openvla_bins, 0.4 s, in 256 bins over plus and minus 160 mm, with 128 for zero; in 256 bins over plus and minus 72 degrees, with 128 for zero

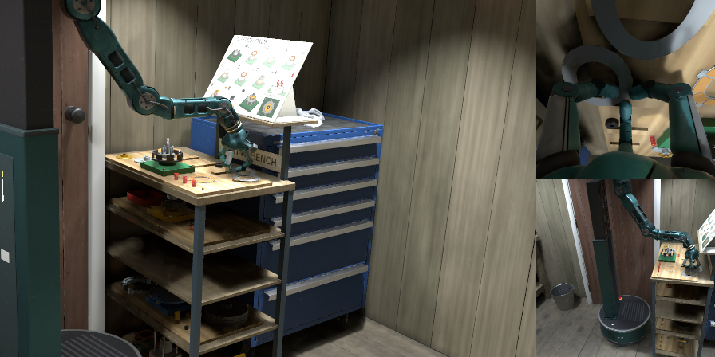R -129 -24 2320, -16 92 35, -96 -6 -29, 16, tips 0 -19 137, 12 7 136, -14 8 136. Base. Camera 1395, 6 -97 -24

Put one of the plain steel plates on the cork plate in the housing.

129 124 127 123 129 123 1 128 128 128 128 128 128 128 128 128 128 128 128
